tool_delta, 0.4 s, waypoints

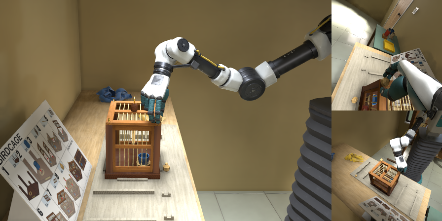R -6 378 964, 0 100 1, -34 1 -94, 30, tips 15 24 125, 24 69 125, 7 69 125, -10 41 65, -22 39 59. Base. Camera 621, 2 34 94, 100 -5 0

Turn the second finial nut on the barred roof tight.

R500501499498500444500t500500500i500500500m500500500r500500500l501499500 B500500500
